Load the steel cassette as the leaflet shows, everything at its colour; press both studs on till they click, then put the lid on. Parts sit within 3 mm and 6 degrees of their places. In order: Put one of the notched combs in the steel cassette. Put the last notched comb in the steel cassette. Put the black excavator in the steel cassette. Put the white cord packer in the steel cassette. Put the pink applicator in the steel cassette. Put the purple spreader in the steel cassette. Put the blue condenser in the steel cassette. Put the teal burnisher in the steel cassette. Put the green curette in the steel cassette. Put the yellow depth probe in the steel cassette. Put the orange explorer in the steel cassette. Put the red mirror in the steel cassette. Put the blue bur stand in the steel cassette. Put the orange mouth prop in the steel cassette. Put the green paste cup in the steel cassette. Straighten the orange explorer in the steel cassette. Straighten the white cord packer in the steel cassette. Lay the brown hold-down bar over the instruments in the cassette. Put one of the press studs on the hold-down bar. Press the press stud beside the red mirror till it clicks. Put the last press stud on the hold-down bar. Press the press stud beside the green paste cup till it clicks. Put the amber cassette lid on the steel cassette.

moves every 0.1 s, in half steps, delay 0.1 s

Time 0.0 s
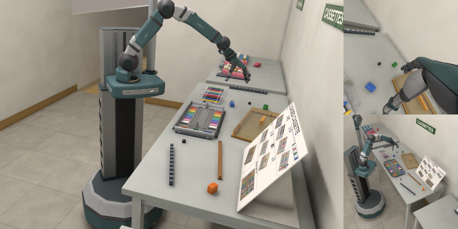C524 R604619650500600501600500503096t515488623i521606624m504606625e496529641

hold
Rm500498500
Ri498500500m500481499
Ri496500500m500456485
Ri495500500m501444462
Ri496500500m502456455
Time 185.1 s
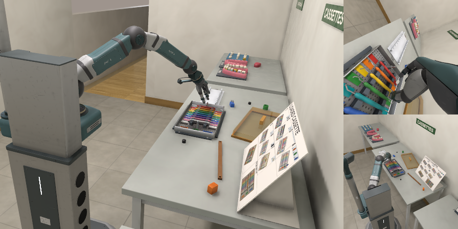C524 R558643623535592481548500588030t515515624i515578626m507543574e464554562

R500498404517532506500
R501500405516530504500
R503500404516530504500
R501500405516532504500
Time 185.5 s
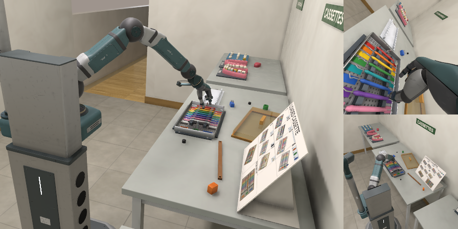C524 R558643603528595486566492574031t515515624i515578626m507543574e462545552

R501500405516532504500
R501500405516530504500
R500500407516530501500
R500500407516530501500
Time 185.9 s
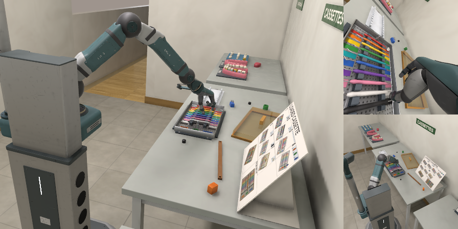C524 R557643585523597492582486556031t515515624i515578626m507543574e460540544

R500498407517532503500
R501500408517532503500
R500500409516532501500
R498500408517530500500
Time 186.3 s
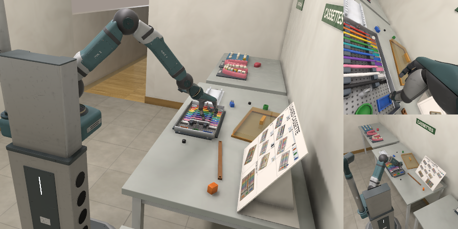C524 R556643566521598499592481534031t515515624i515578626m507543574e458536536

R498500408516530499500
R498500408516530499500
R500500409516532499500
R498500408516532499500
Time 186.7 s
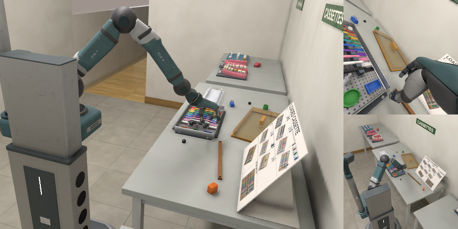C524 R556643548522597506597478510031t515515624i515578626m507543574e457534530

R498500408517532497500
R497502409517532497500
R497502409517530497500
R497500409516530496500
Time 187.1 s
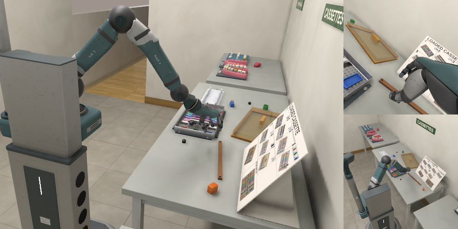C524 R555643530526596513596476485031t515515624i515578626m507543574e456533523

R497500409516530496500
R496500408517530494500
R496502408517530494500
R496502408517530494500
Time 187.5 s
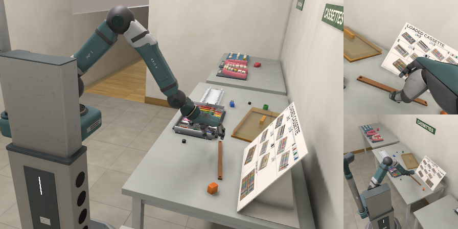C524 R554643513533593518589476462031t515515624i515578626m507543574e456533516

R496502408517530494500
R496500408516530493500
R496500408517530491500
R496502405516530490500
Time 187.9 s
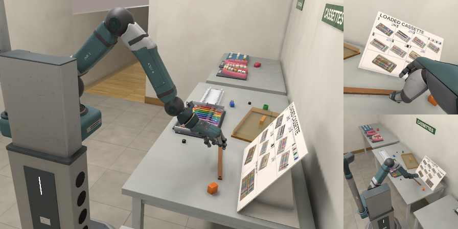C524 R554643494541589521577478441031t515515624i515578626m507543574e456534510

R496502405516530490500
R496502405516530490500
R493502405517530489500
R494500404517530489500
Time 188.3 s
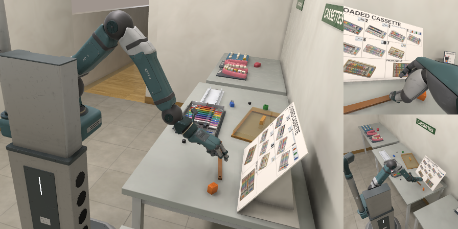C524 R553643476552583522561482423031t515515624i515578626m507543574e457536502

R494502404517530489500
R493502402516528487500
R493502402514528486500
R493502408514526486500
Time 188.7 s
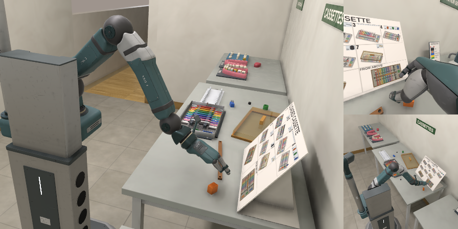C524 R553643456563575519542488410031t515515624i515578626m507543574e457539495

R494506421514522489500
R496516445508516491500
R496526467506510494500
R497518486
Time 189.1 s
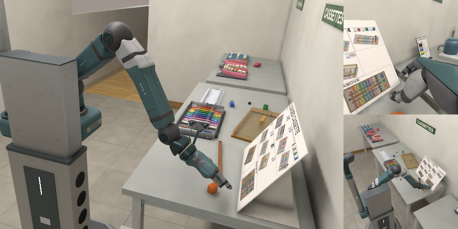C524 R552644440572568515526493404031t515515624i515578626m507543574e458543488

R497506494
hold
R499500499
hold
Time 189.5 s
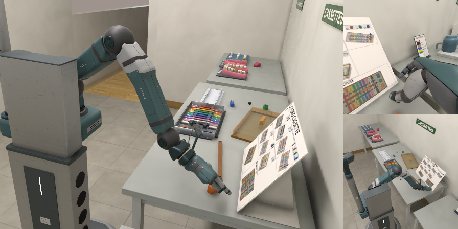C524 R552647439573567514524494403031t515515624i515578626m507543574e459545487

hold
B502500500
B506500501
B512500501
B519500502
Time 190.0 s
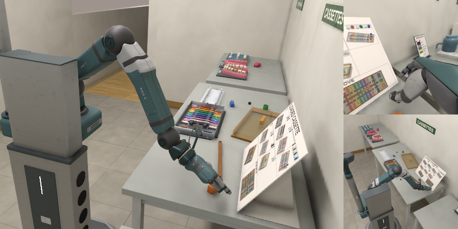C524 R552647440573567514525494403031t515515624i515578626m507543574e460545488

B527500503
B533500504
B539500505
B545500505
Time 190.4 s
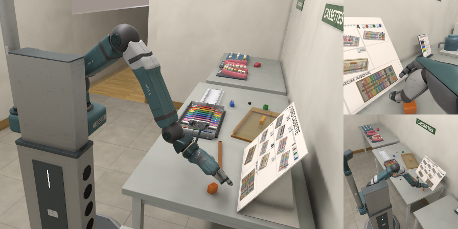C524 R556647453573567515525494403031t515515624i515578626m507543574e463545498

B550500506
B555500507
B560501507
B564501507
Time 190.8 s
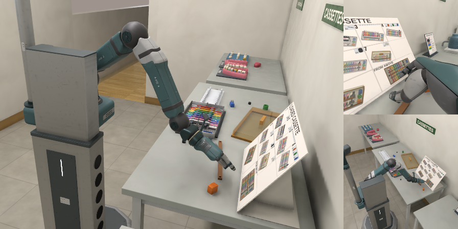C524 R563647476573567516527494404031t515515624i515578626m507543574e469545518

B568500506
B570500506
B573501508
B574501510
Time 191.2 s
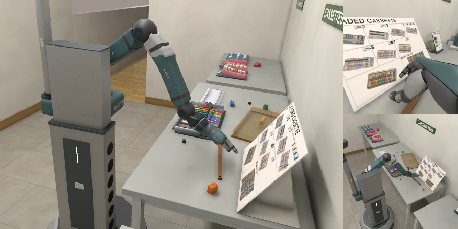C524 R572647506572567518529494404031t515515624i515578626m507543574e476545546

B576501508
B576501507
B576501507
B575500507
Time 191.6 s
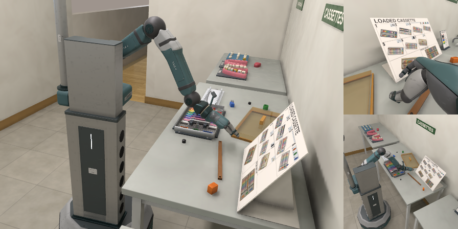C524 R581647541572567520531494405031t515515624i515578626m507543574e484545578

B574500507
B572501508
B570501509
B566501507
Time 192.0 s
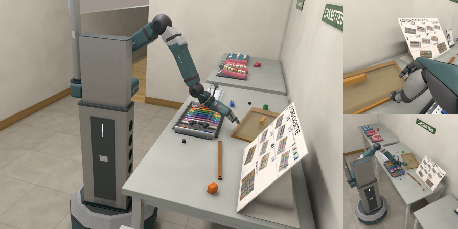C524 R589647575571567521534494406031t515515624i515578626m507543574e492545610

B562500505
B558500505
B553500505
B548500506
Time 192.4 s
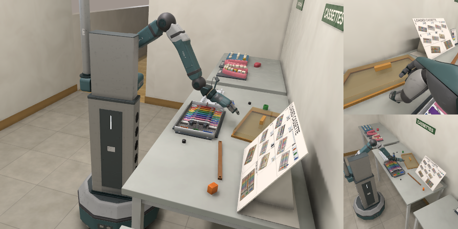C524 R594647602571567522535494407031t515515624i515578626m507543574e497545637

B542500505
B536500505
B530500504
B524500503
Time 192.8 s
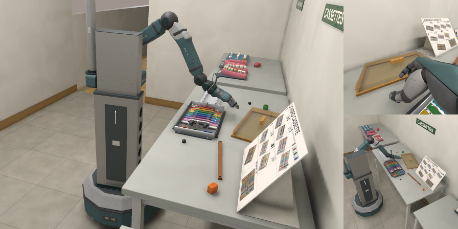C524 R598647621571567523536494407031t515515624i515578626m507543574e500545656

B517500502
B510500501
B505500500
B507500496
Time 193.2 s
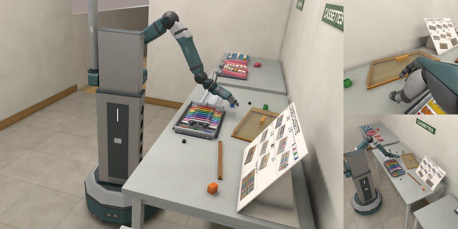C524 R600647628571567524537494407031t515515624i515578626m507543574e502545664

B516500491
B527500484
B538499477
R500500500 B547499471
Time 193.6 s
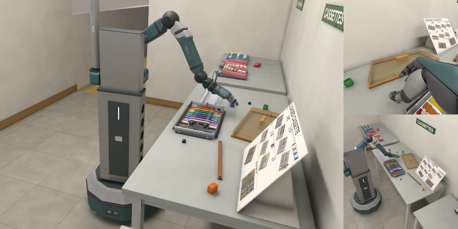C524 R600647631571567522534494406031t515515624i515578626m507543574e503545669

B555499468
B561498465
B566498461
R499500499 B569497460
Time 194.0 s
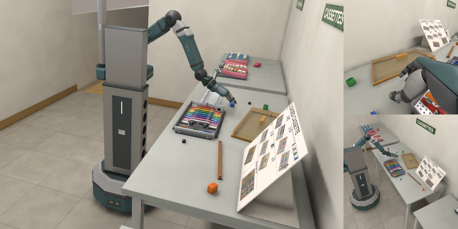C524 R599647639573567514525494403031t515515624i515578626m507543574e506545684

B571497460
B571497459
B569498462
B565498463
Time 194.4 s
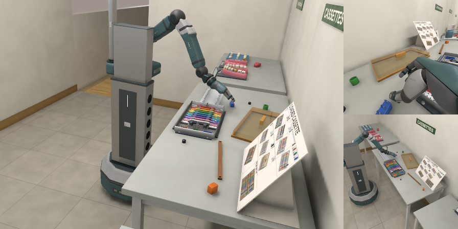C524 R600647649574567506513494401031t515515624i515578626m507543574e513545705

B560498465
B554498468
R500500500 B546499474
B537499480
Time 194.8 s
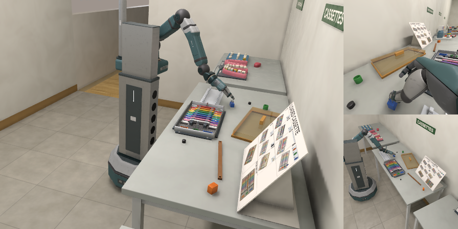C524 R602647657574567498503494400031t515515624i515578626m507543574e521545722

B526499485
R500500500 B516499491
hold
hold
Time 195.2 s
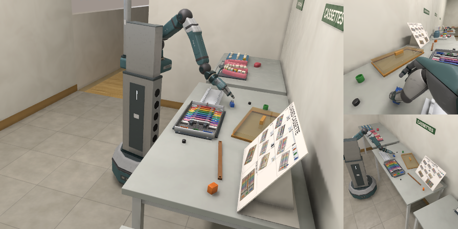C524 R603647661574567496499494400031t515515624i515578626m507543574e526545730

hold
hold
hold
R504516499499498501500 B500500500
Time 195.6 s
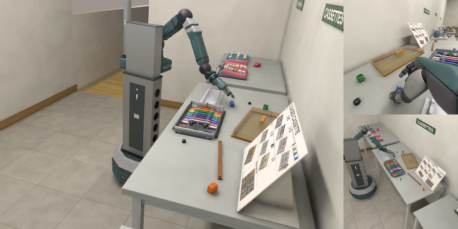C524 R603647661574567496500494400031t515515624i515578626m507543574e526545730

R504532496497498503500
R506546497497498503500
R504550499
R501544499
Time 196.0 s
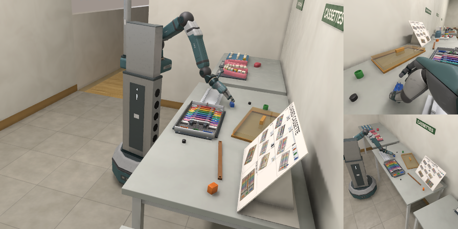C524 R604654661573568496501493400031t515515624i515578626m507543574e528549728

R500530500
R499516501
hold
hold
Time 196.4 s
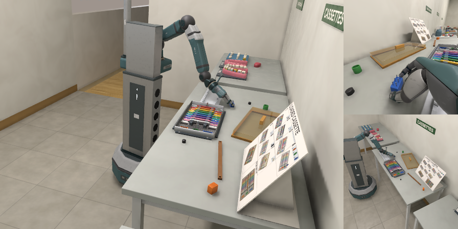C524 R604659661573568496501493400031t515515624i515578626m507543574e530554726

Rt501507500i500495500
hold
Rt500506500i500495500
Rt500505500i500494500
Rt500501500i500498500
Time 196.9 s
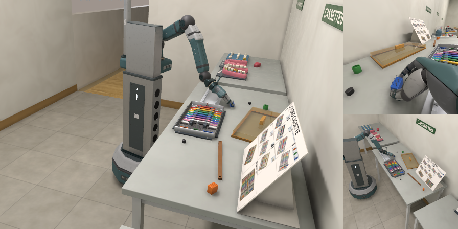C524 R604659660573568496501493400023t515521625i515574626m507543574e530554726

Rt500505499i500494499m500500499
Rt501509498i501491498m500500497
Rt501511498i501489498
Rt500512498i501489498m500500497
Ri501489498m500500497
Rm500500497
Rt501511498m500500497
hold
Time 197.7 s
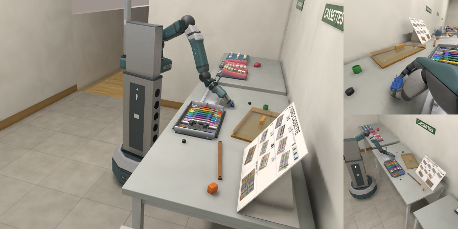C524 R604659661573568496501493400021t515522624i515572625m507543569e530554726

R500498500m500500497
R500484500499500501500
R501468504499498501500
R511454523497494503500m500501497
R523452548497488503500
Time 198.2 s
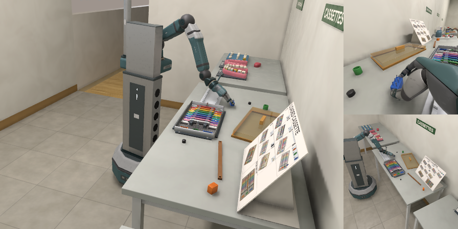C524 R604656661573568496502492400021t515522624i515572625m507543566e529552727

R537464573496482504500
R545484590493478504500
R550494600493476504500
R551494602493476504500
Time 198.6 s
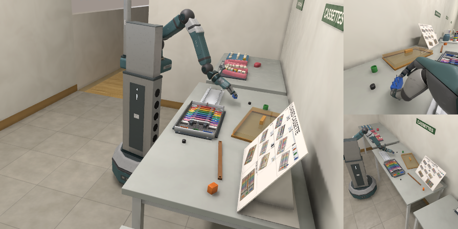C524 R611649674571570501513489402021t515522624i515572625m507544563e530545735

R553494603493474504500
R553494603493474504500
R551496605493474504500
R551494605492474503500
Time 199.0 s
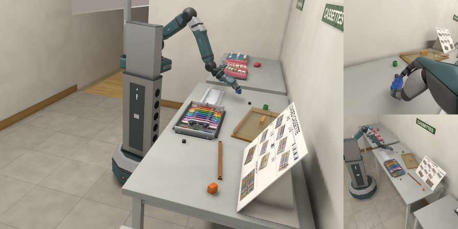C524 R621648695568573510531484406021t515522624i515572625m507544563e534543743

R551494605492474503500
R553494603493474501500
R553494603493476501500
R551494605493476501500
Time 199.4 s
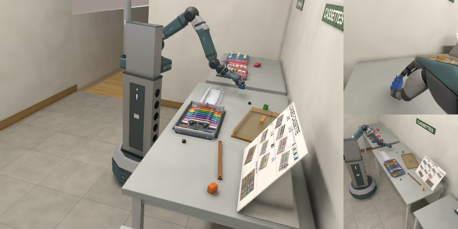C524 R632647716563575517547479414021t515522624i515572625m507544563e538543751

R547494597493476501500
R540496585493480501500
R531496565496484501500
R521496547497490500500
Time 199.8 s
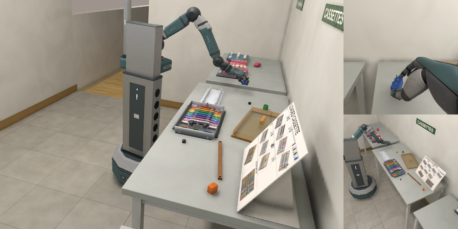C524 R641646735559577523561476425021t515522624i515572625m507544563e542543759

R511498525499494499500
hold
hold
hold
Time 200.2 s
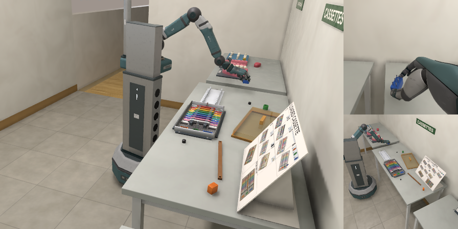C524 R644646741558578524565474428021t515522624i515572625m507544563e543544761

B499500500
B496500501
B492500502
B487500504
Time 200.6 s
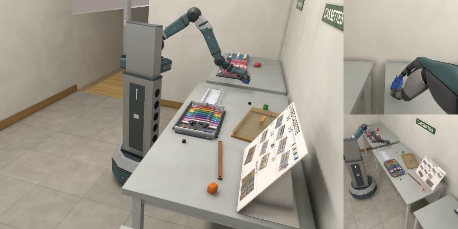C524 R644646741558578525565474428021t515522624i515572625m507544563e542544760

B482500505
B478500506
B474500507
B470500508
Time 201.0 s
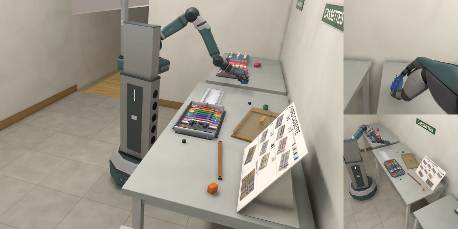C524 R640646737558578526566475429021t515522624i515572625m507544563e539544756

B465500509
B461500510
B457500512
B454499513
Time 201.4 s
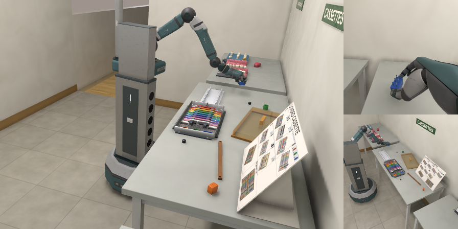C524 R633646728557578527568475431021t515522624i515572625m507544563e532544745

B450499515
B446499514
B443499514
B440499516
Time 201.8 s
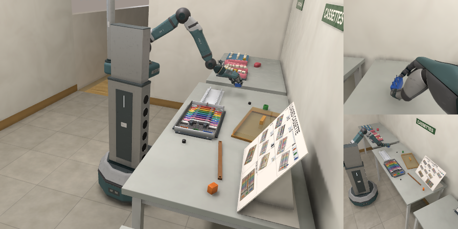C524 R624646717556578529570474434021t515522624i515572625m507544563e522544730

B438499517
B435499517
B432499518
B430499519
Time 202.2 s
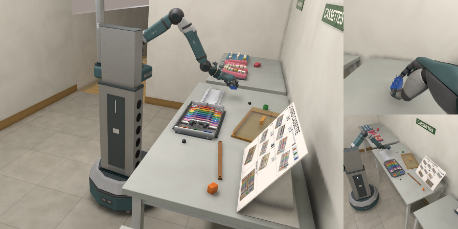C524 R613646702554578532574474437021t515522624i515572625m507544563e511544710

R499500501 B428499520
R500500503 B426498521
B424498521
B424498520
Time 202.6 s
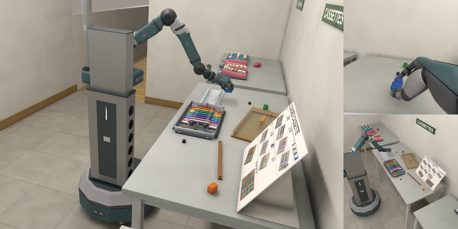C524 R601646684552578536578475442021t515522624i515572625m507544563e499544686

B423499519
B422498521
B421498522
B421498521
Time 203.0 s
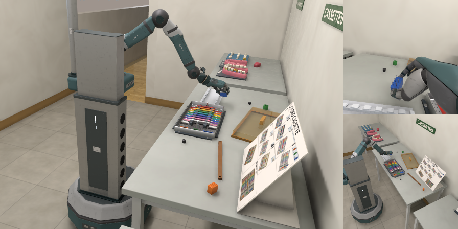C524 R590646664550578539581475447021t515522624i515572625m507544563e488544660

B421499519
B422498521
B422498522
B423498521
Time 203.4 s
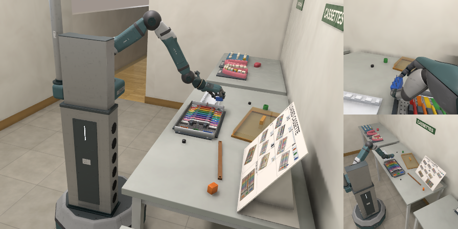C524 R580646643547578542584475452021t515522624i515572625m507544563e478544632

B424499519
B425499520
B427499520
B429498520
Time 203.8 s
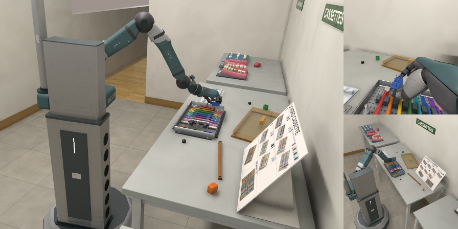C524 R571646621545578544587475457021t515522624i515572625m507544563e471544605

B431499519
R500500500 B433499517
B436499517
B439499518
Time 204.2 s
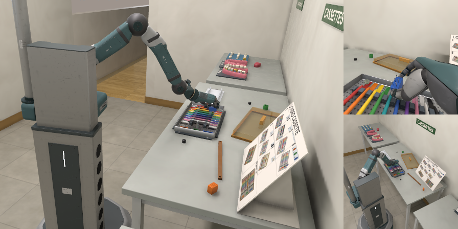C524 R565646602542578547589475462021t515522624i515572625m507544563e465544580

B441499516
B444499515
B448499514
B452499513
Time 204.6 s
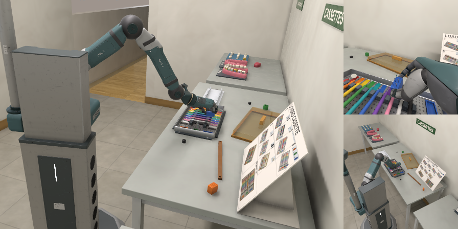C524 R560646586540578549591475466021t515522624i515572625m507544563e461544558

R501500501 B455499512
B459499510
B463499509
B467500508
